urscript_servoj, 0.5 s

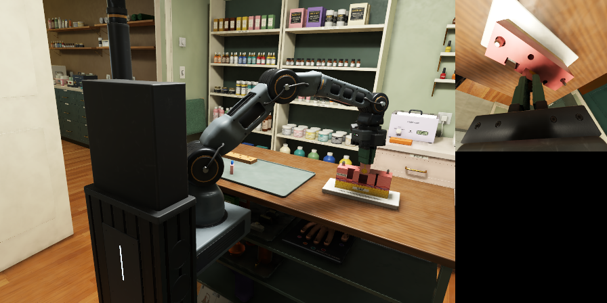R joints 40 40 66 -3 75 -88, 486 -345 139, -4 -6 -100, 76 -65 1, 9. Torso joints 430. Base. Camera -559 -492 432, 79 54 -28, 57 -82 3
servoj([0.6909, 0.6978, 1.1443, -0.0580, 1.3057, -1.5397])
rq_move(231)
set_torso([0.430])
set_base([0.000, 0.000, 0.0000])

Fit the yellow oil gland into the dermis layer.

servoj([0.6901, 0.7172, 1.1929, -0.0586, 1.2387, -1.5349])
rq_move(255)
